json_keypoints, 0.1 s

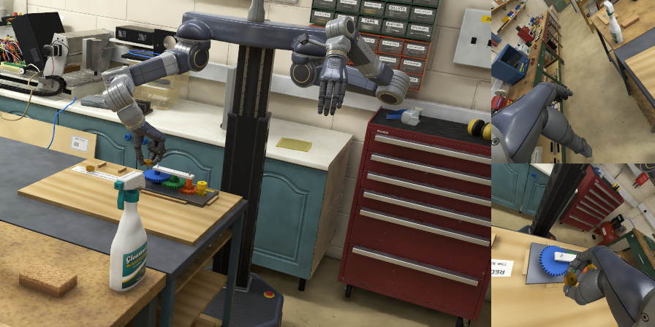R 499 -219 126, 1 0 -100, -75 66 -1, 20, tips 15 29 124, 24 64 125, 6 65 125, -10 43 56, -22 42 51. L 447 276 360, 0 0 -100, -100 0 0, 96, tips 15 12 123, 21 -106 124, 4 -106 125, -13 -107 122, -28 -104 102. Base. Camera 2034 261 724, -93 -11 -34, -16 98 11
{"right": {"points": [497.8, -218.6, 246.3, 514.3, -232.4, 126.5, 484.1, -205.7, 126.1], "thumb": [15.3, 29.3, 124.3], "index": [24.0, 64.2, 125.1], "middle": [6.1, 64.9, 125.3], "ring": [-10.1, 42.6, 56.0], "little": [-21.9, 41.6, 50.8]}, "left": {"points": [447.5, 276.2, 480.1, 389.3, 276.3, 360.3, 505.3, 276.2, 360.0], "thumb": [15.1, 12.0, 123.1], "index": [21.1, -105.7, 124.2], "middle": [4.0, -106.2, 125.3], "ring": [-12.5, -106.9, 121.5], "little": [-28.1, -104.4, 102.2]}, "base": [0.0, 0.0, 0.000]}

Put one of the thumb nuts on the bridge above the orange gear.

{"right": {"points": [479.6, -168.2, 245.7, 492.9, -172.6, 125.9, 469.0, -163.7, 125.6], "thumb": [16.3, 41.2, 121.4], "index": [23.7, 59.3, 123.3], "middle": [5.4, 58.1, 122.4], "ring": [-10.1, 43.4, 56.1], "little": [-21.2, 40.7, 51.4]}, "left": {"points": [447.7, 276.5, 480.2, 389.6, 276.6, 360.3, 505.6, 276.5, 360.2]}, "base": [0.0, -0.1, 0.000]}
